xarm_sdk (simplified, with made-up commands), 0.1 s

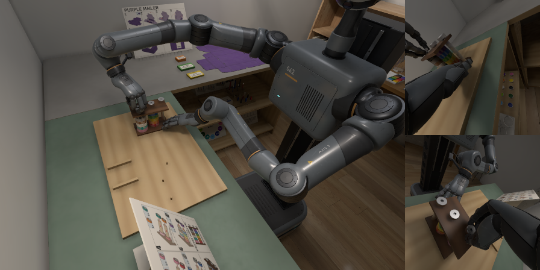R 621 -300 142, 0 -1 -100, -44 90 -1, 17, tips 16 29 123, 25 64 125, 6 61 124, -13 40 65. L 447 -220 5, 4 -5 -100, -69 72 -6, 28, tips 58 -103 74, 33 -143 96, 6 -153 102, -22 -144 97. Base. Camera 707 388 660, -34 -62 -71, -90 44 5
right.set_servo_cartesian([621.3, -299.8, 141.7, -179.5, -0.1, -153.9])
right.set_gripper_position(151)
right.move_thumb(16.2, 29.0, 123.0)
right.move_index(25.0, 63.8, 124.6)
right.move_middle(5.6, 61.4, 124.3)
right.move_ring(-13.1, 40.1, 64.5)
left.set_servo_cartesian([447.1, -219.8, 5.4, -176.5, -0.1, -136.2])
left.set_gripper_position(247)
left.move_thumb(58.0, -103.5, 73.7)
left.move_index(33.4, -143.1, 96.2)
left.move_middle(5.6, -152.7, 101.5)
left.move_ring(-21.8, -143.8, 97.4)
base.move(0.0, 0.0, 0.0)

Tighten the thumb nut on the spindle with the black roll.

right.set_servo_cartesian([622.5, -301.3, 140.9, -179.7, 0.4, -176.6])
right.set_gripper_position(18)
right.move_thumb(18.4, 40.3, 120.0)
right.move_index(24.0, 55.0, 122.8)
right.move_middle(5.6, 54.7, 122.5)
right.move_ring(-13.1, 40.1, 61.6)
left.set_servo_cartesian([445.9, -216.4, -5.7, -180.2, -0.3, -135.9])
left.set_gripper_position(115)
left.move_thumb(58.6, -103.1, 73.9)
left.move_index(33.2, -143.7, 95.7)
left.move_middle(3.6, -133.1, 118.2)
left.move_ring(-22.0, -143.6, 97.4)
